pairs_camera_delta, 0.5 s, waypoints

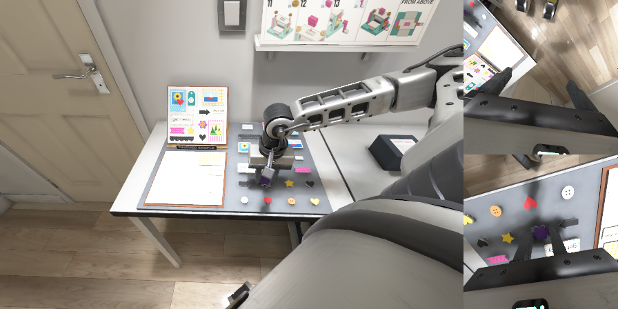R 100 73 534, 0 69 72, -100 -3 2, 33. L -290 -64 138, 0 69 72, -82 41 -40, 110. Base. Head -35 46. Camera 1284, 0 -69 -72

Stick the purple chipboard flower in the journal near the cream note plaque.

R: position x=-154 y=-5 z=-1 rotation rx=+0.0 ry=+0.0 rz=-0.1 grip=-5 | L: position x=-1 y=+0 z=+0 | base forward=+0 left=+0 turn_left=+0.0
